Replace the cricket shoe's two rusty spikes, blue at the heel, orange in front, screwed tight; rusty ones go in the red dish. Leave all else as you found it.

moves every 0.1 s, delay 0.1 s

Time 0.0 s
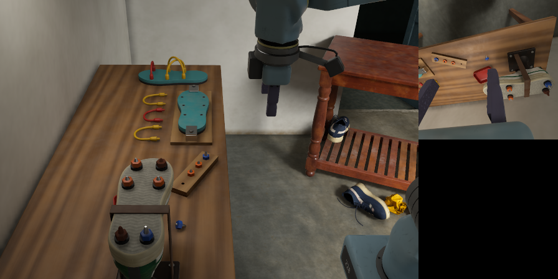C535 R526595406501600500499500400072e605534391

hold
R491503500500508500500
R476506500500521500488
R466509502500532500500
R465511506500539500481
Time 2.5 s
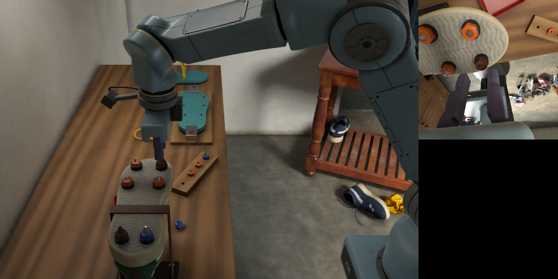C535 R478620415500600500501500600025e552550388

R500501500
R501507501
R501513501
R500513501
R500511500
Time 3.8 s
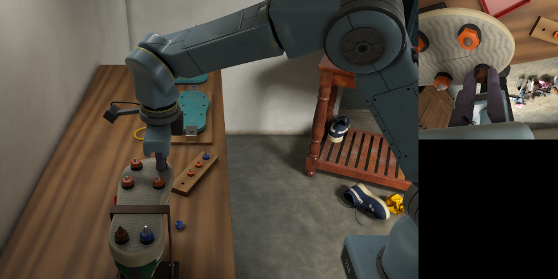C535 R478627414500600500500500600016e551551387

R499500500500487500500
R498500500500474500500
R497500500500460500500
R497500499500451500500
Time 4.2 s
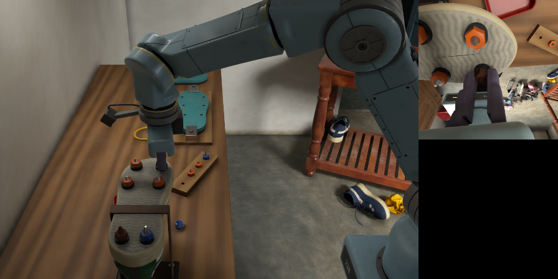C535 R477627414500600500473500596016e551551390

R497500498500447500500
R497500497501447499500
R498500497501446499500
R499500497500447500500
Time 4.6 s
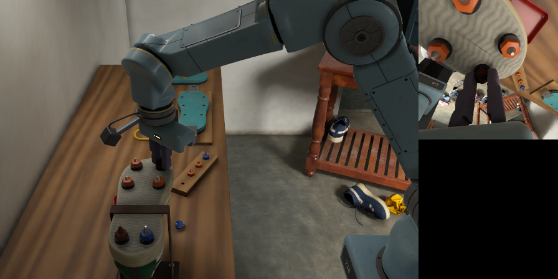C535 R476627413500600500412500547016e551551395

R500500496500447500500
R501500496501446499500
R501500496501446499500
R502500497500447500500e504499513
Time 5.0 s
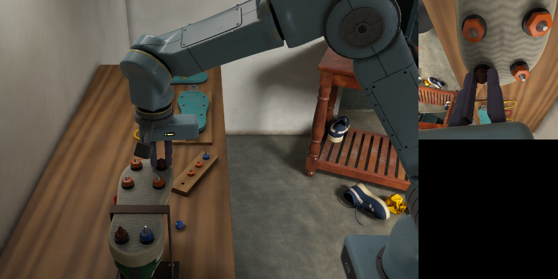C535 R476627411500600500405500468016e552550399

R503500497500446500500
R504500498501447500500
R504500499501447500500
R504500499501447500500
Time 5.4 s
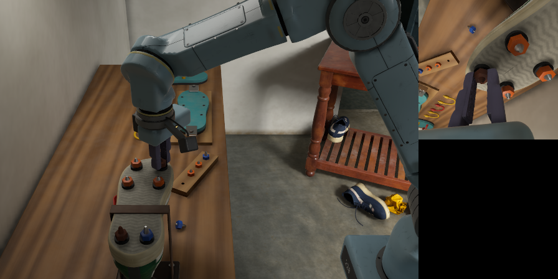C535 R477627410500600500459500409016e554550404

R504500500501447500500
R505500501501446500500
R504500502500446500500
R504500503500448500500
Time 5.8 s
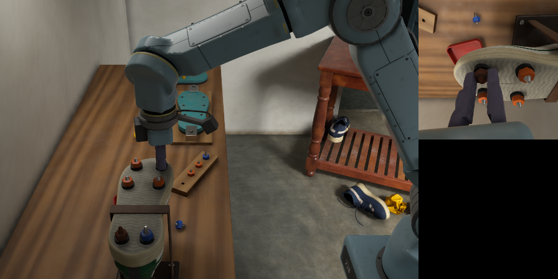C535 R478627410500600500539500408016e556550409

R503500503501447500500
R503500504501447500500e503502515
R502500504500449500500
R501501505500450500500
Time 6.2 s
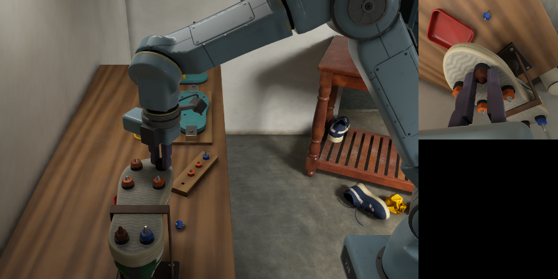C535 R479627411500600500593499464016e557551415

R501501505501448500500
R500501505500450501500
R500501504500459500500
R499501503500468500500
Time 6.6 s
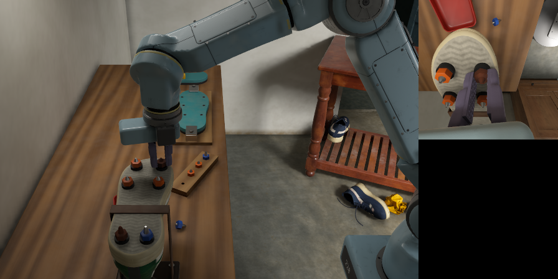C535 R479627412500600500592500539016e557552420

R500501502500481500500
R500501502
hold
hold
